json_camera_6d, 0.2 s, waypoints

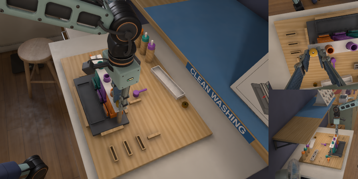R -46 36 622, -8 62 78, -52 -69 50, 26. Base. Camera 671, 8 -62 -78
{"arm": {"position": [-0.046, 0.036, 0.622], "rotation": [-0.853, 0.364, -0.375, -0.517, -0.694, 0.501], "gripper": 0.026}, "base": [0.000, 0.000, 0.000]}

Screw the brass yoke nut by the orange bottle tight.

{"arm": {"position": [-0.046, 0.036, 0.622], "rotation": [-0.744, 0.484, -0.460, -0.663, -0.616, 0.424], "gripper": 0.041}, "base": [0.000, 0.000, 0.000]}
